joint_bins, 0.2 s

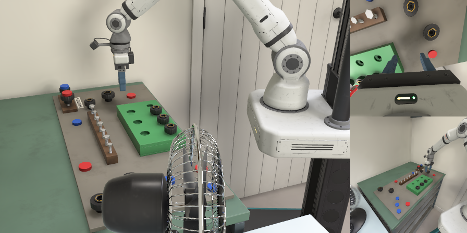R joints 7 35 95 0 50 -18, 625 -69 108, 0 0 -100, 19 -98 0, 62. Torso joints 463. Camera 423 1285 658, 1 -89 -45, -100 -1 1

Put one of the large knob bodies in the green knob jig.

136 144 102 129 137 129 144 128
